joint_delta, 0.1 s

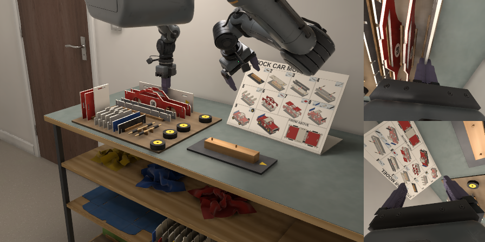R joints 51 7 -80 102 -60 -72 60, 432 127 274, 60 27 -75, -80 12 -59, 94. L joints 58 58 -105 39 -48 20 15, 397 666 86, -1 0 -100, 92 40 -1, 4. Torso joints 750. Base. Camera -360 -893 610, 44 82 -37, 88 -47 0

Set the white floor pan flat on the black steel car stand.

R501501491511500502493500 L517524506535484483498496 B500500500
